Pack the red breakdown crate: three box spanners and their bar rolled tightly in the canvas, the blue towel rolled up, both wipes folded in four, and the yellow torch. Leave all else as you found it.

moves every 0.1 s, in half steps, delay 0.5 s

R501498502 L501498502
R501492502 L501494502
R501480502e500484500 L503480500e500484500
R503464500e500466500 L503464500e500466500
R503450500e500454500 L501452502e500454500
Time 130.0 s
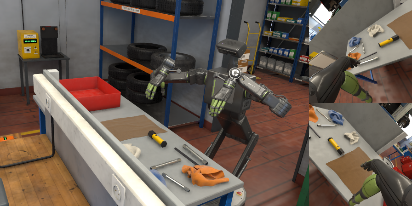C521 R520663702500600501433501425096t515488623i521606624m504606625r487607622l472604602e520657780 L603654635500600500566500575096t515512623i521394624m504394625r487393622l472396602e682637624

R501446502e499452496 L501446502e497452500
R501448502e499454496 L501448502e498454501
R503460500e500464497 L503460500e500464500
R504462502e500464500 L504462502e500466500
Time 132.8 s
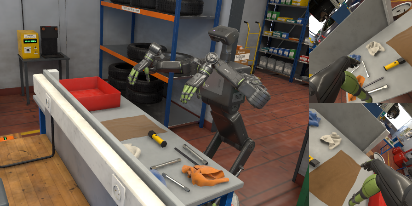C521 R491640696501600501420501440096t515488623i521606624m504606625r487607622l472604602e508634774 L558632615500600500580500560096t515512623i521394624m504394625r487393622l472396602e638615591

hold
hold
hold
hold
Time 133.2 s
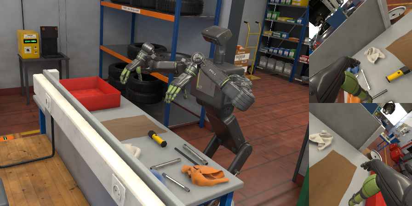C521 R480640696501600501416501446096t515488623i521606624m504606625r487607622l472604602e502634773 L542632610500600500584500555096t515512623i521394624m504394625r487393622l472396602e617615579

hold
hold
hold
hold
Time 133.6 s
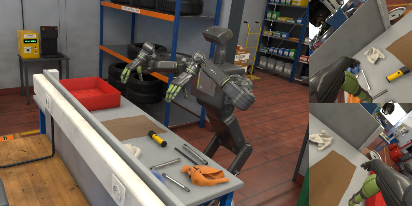C521 R482640697500600501416501446096t515488623i521606624m504606625r487607622l472604602e502634772 L543631611499600500584501555096t515512623i521394624m504394625r487393622l472396602e616615578

hold
R499496524500508500500e507486528 L515518496t500498501i500501500m500501500r500503500l500502501
R498496548500516500500e516478551 L526538491500502500500t500491502i500505501m500503500r500506500l500504502
R500494560500520500500 L535544492t500496501m500505500r500505500l500503502
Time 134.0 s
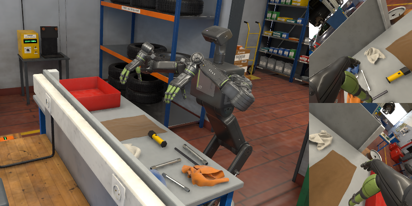C521 R480640696501600501416501446096t515488623i521606624m504606625r487607622l472604602e501634772 L542632610500600500584500555096t515512623i521394624m504394625r487393622l472396602e616615578

R500492560500520500500 L535540492t500495501i500506501m500505500r500505500
R498494558500520500500 L532542489m500505500
R497496557500520500500 L532544489500502500500t500494501i500503501m500501500r500505500l500505502
R497496557500520500500 L532544489t500484502i500508502m500503501r500504500
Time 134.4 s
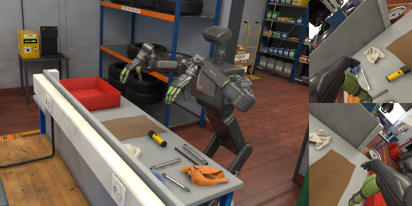C521 R480640698501600501415501448096t515488623i521606624m504606625r487607622l472604602e502633774 L543633610500600500584500555096t515512623i521395624m504394625r487394622l472396602e617616578

R498494558500520500500 L532542489t500497500i500504500m500505500r500505500l500502501
R500494560500520500500 L532542492500502500500i500501499m500505500r500504500l500503502
R500494560500520500500 L532542492t500505498i500503498m500504499r500505500l501505502
R498494558500520500500 L534542491t500501499i500501499m500505500r500504500
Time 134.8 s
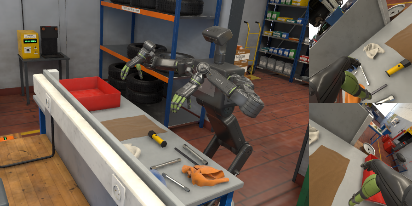C521 R480639713501600501407501463096t515488623i521606624m504606625r487607622l472604602e507630785 L551644607500600500584500554089t515505625i521402626m504400625r488401622l472399604e627621576

R497494557500520500500 L532542489500502500500t500493499i500504500m500505500r500505500
R497494557501520502500 L532544489t500496500i500505500m500505500r500504500l500503501
R498494558501520502500 L534544491t500496500i500506500m500505500r500505500l500505501
R498494558500520500500 L534542491t500495500i500505500m500505500r500504500
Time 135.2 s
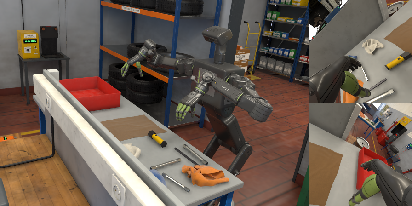C521 R479639724501600500403501476096t515488623i521606624m504606625r487607622l472604602e513628795 L556653605500600500585500553078t515498626i521407626m504404625r488406622l472403606e638626575

R498494558500520500500 L532542492500502500500t500496500i500505500m500505500r500505500l500506501
R498496558500518500500 L531542490t500496500i500505500m500505500r500504500
R499496555500518500500 L529544492t500496500i500505500m500505500r500505500l500505500
R500496551500518500500 L525542493t500496500i500504500m500505500r500504500
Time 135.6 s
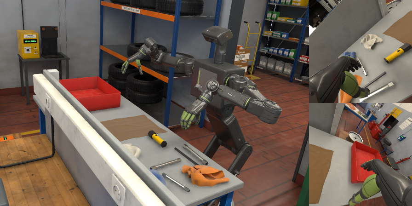C521 R478638738500600500400500493096t515488623i521606624m504606625r487607622l472604602e521624804 L564664603500600500586500552069t515495624i521412625m504410625r488412621l473409608e649628577

R499496547500516500500 L519542495t500496500i500505500m500505500r500505500l500503500
R500496544500514500500 L512542496500502500500t500496500i500504500m500505500r500504500l500503500
R502498540500514500500 L507544497t500496500i500505500m500505500r500505500l500505500
R502498534500512500500 L506544498t500496500m500504500
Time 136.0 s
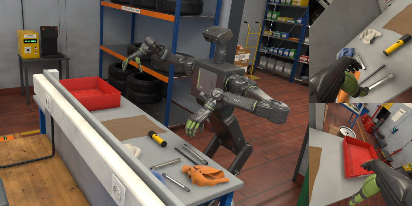C521 R477637751500600500400500508096t515488623i521606624m504606625r487607622l472604602e530620812 L571674601500600499586500551059t515491624i521418625m504416625r488417622l473416610e660629580

R502498534501510502500 L503542500t500496500i500505500m500505500r500505500l500504500
R502498534501510502500 L500542500t500496500l500503500
R504498530500510500500 L500540500t500495500
R502498519 L503526500t500498500
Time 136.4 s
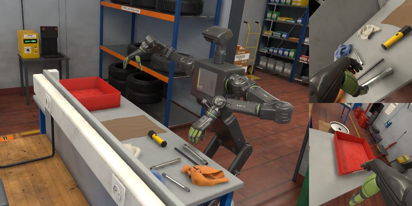C521 R477636760500600500402500519096t515488623i521606624m504606625r487607622l472604602e538616816 L574682600500600499587500550050t515487624i521423625m504422625r488422622l473420609e666629582

R502498506500502500500 Lt500493499i500504500m500502500
R500498500 Lt500499500i501500500m499500500
Lt500494499i500502499m500502499
Lt500501500i500498500m500499500
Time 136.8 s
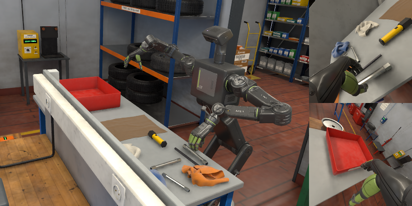C521 R478636768500600500404500528096t515488623i521606624m504606625r487607622l472604602e545613819 L575693600500600499587500550039t515482624i521428625m504428625r488428622l473425609e665631582

hold
R502498499 L499498498
R502496499
hold
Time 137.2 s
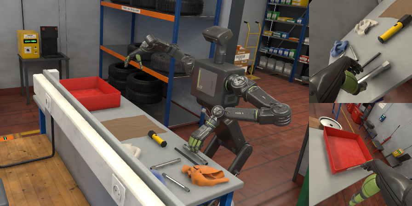C521 R478636770500600500405500530096t515488623i521606624m504606625r487607622l472604602e547612820 L575695600500600499587500550033t515477624i521430625m504429625r488428622l472426609e665632582

R502498499 L502498499
hold
hold
L500506500
L500516500
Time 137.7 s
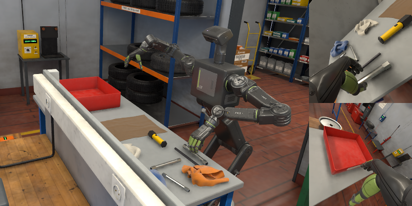C521 R478636770500600500404500530096t515488623i521606624m504606625r487607622l472604602e546612820 L575695600500600499587500550034t515477624i521429625m504428625r488428622l472426609e665632582

L500520500
L502518499
L503518500
L502518499
L500518500e490500498
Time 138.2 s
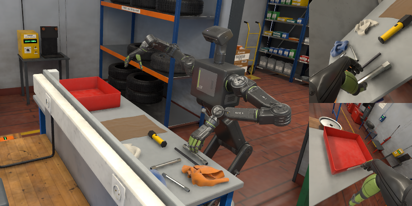C521 R478636770500600500404500530096t515488623i521606624m504606625r487607622l472604602e546612820 L575695600500600499587500550034t515477624i521429625m504428625r488428622l472426609e665632582

L500518500e490500498
L500510500501500502500e497500500
Le501502502
hold
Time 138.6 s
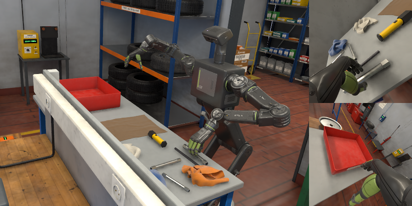C521 R478636770500600500404500530096t515488623i521606624m504606625r487607622l472604602e546612820 L575700600500600499587500550034t515477624i521429625m504428625r488428622l472426609e664634582

hold
Lt500496500i500504500m500505500r500505500l500505500
hold
Li500505500m500505500r500505500l500505500
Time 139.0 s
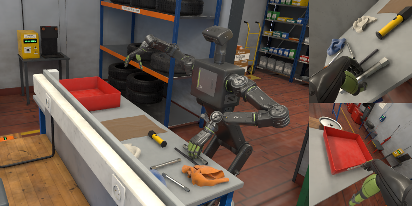C521 R478636770500600500404500530096t515488623i521606624m504606625r487607622l472604602e546612820 L574703600500600500587501550034t515478624i521429625m504428625r488428622l473426609e663634581

Lt500497500i500505500m500505500r500505500l500505500
Lt500497500i500505500m500505500r500505500l500505500
Lt500497500i500505500m500505500r500505500l500505500
Lt500497500i500506500m500505500r500505500l500505500
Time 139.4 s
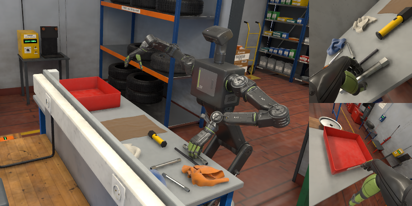C521 R478636770500600500405500530096t515488623i521606624m504606625r487607622l472604602e546612820 L574703600499600500587501550031t515476624i521430625m504430625r488431622l472428609e663634581

Lt500497500i500506500m500505500r500505500l500505500
Lt500496501i500506500m500505500r500505500l500505500
Lt500501500i500507499m500500499r500501500l500506500
Lr500499500l500506500
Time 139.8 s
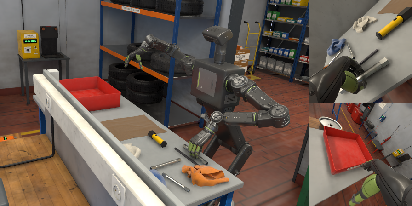C521 R478636770500600500405500530096t515488623i521606624m504606625r487607622l472604602e546612820 L574703600499600500587501550022t515473624i521435626m504437625r488437622l472434609e663634581

Lt500493498m500503499r500502499
Lt501484496i500507498m500505499l501502500
Lt501479494i499509497m500506499
Lr500502499
